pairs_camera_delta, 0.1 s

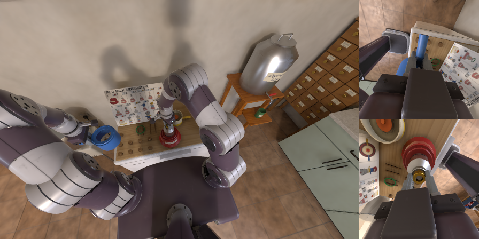R -73 38 777, -1 54 84, 70 61 -38, 33. L -468 115 638, 0 53 85, -22 -83 52, 18. Base. Camera 890, 0 -54 -84

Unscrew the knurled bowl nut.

R: position x=+0 y=+0 z=+0 rotation rx=+0.0 ry=-15.2 rz=-24.2 grip=-10 | L: position x=+0 y=+0 z=-1 rotation rx=+0.0 ry=+0.0 rz=+0.0 grip=-18 | base forward=+0 left=+0 turn_left=+0.0
